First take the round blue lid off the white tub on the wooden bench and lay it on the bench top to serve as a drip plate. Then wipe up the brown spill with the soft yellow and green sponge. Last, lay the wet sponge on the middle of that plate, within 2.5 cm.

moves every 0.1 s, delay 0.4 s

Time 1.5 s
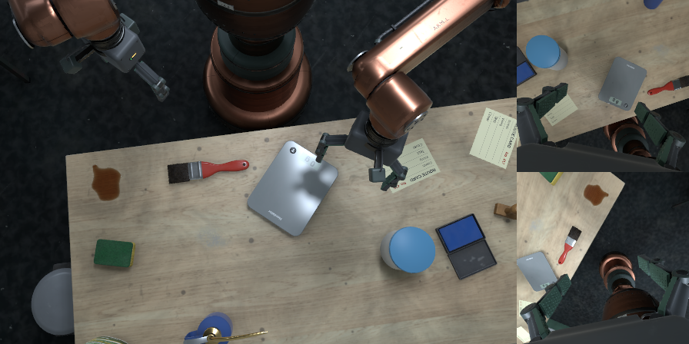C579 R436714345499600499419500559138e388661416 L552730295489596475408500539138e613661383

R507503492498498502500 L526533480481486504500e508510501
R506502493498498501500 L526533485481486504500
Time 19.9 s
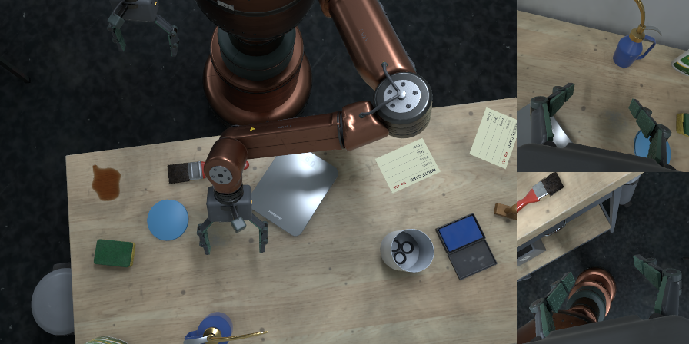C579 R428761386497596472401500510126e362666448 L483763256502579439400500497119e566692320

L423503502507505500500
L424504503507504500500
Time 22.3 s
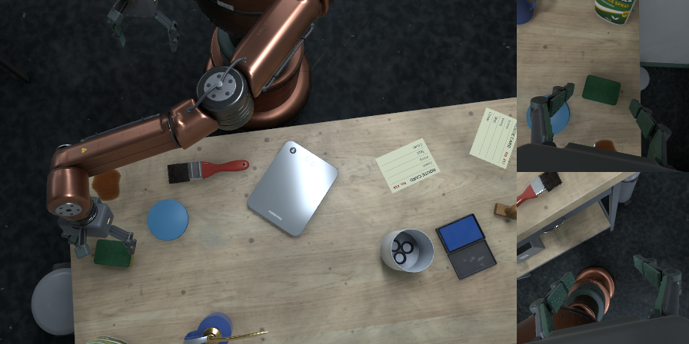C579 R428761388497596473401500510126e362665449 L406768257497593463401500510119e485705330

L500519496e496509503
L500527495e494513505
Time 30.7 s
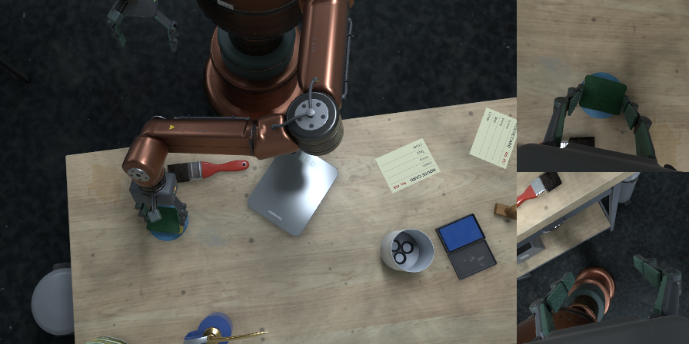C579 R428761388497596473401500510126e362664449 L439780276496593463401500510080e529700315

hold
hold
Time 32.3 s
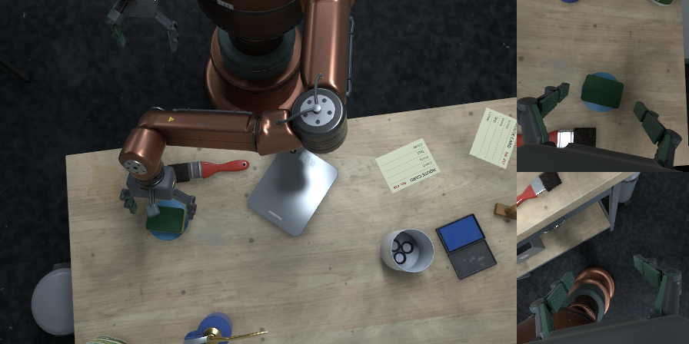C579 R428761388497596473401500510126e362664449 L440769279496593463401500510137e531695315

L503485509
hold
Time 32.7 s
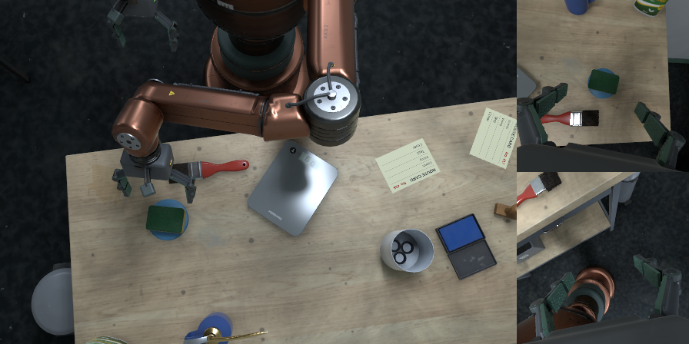C579 R428761388497596473401500510126e362665449 L442752288496593463401499510138e534686317

hold
hold
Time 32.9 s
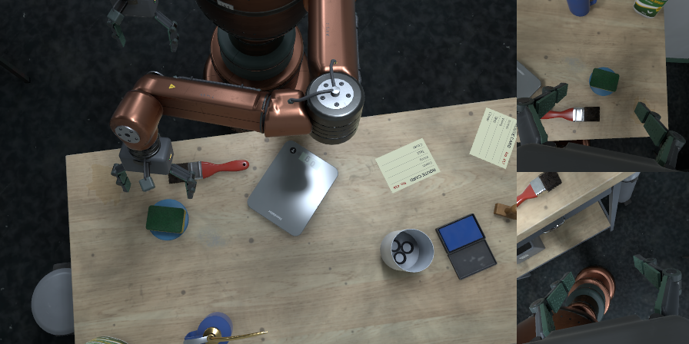C579 R428761388497596473401500510126e362665449 L442749290496593463401500510138e535684317

hold
hold
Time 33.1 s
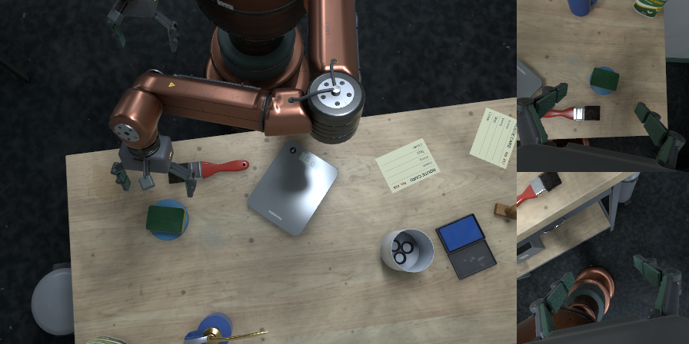C579 R428761388497596473401500510126e362665449 L442749290496593463401500510138e535684317

hold
hold
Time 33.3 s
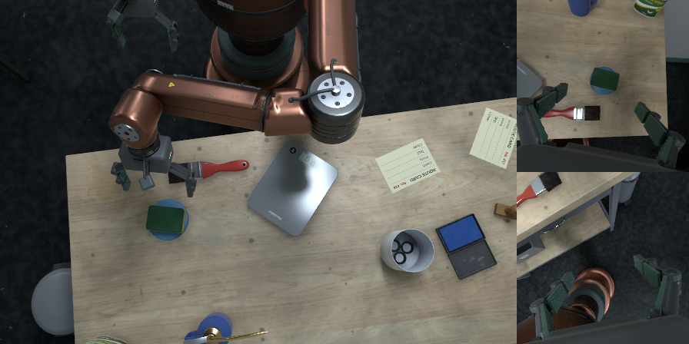C579 R428761388497596473401500510126e362665449 L442749290496593463401500510138e535684317

hold
hold
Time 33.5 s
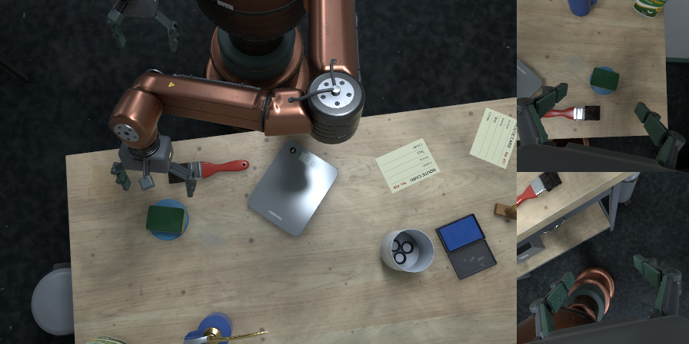C579 R428761388497596473401500510126e362665449 L442749290496593463401500510138e535684317

hold
hold
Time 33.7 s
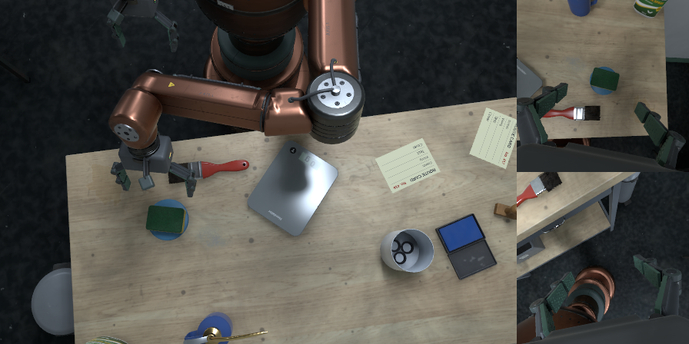C579 R428761388497596473401500510126e362665449 L442749290496593463401500510138e535684317

hold
hold
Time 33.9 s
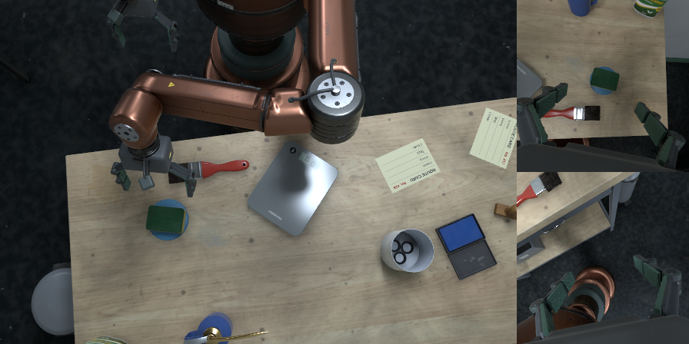C579 R428761388497596473401500510126e362665449 L442749290496593463401500510138e535684317

hold
hold
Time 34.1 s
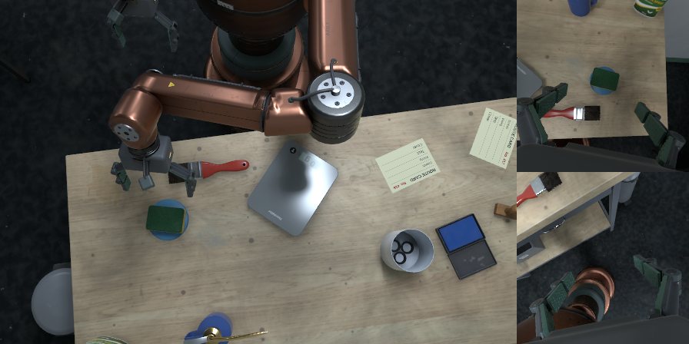C579 R428761388497596473401500510126e362665449 L442749290496593463401500510138e535684317

hold
hold
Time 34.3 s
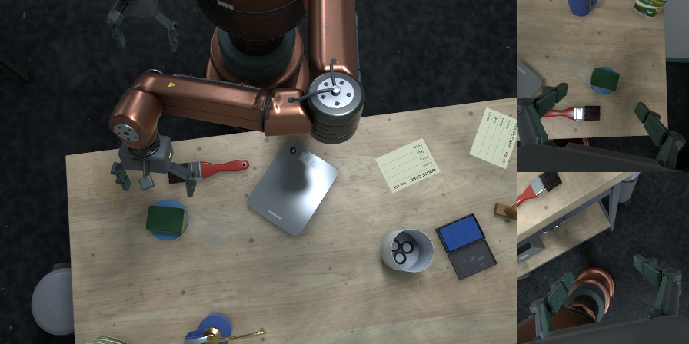C579 R428761388497596473401500510126e362665449 L442749290496593463401500510138e535684317

hold
hold
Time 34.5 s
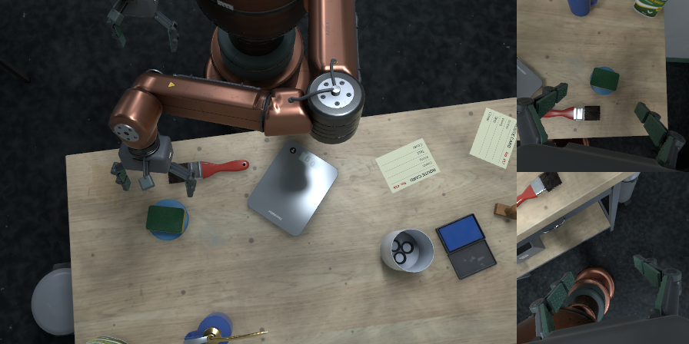C579 R428761388497596473401500510126e362665449 L442749290496593463401500510138e535684317

done
